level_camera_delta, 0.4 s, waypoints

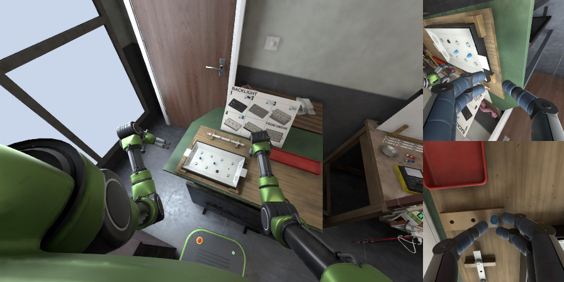R 251 825 503, 0 100 0, -37 0 -93, 15, tips 0 -17 145, 12 20 146, -12 10 144. L -254 745 496, 69 72 10, -65 54 54, 26, tips 0 22 145, 12 -21 147, -12 -21 147. Base. Camera 1710, 0 82 58, 100 0 0

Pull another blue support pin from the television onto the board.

R460470489500501499507t500497501i500499501m500508502 L500500500500500500501t500501500i500500500m500500500 B500500500
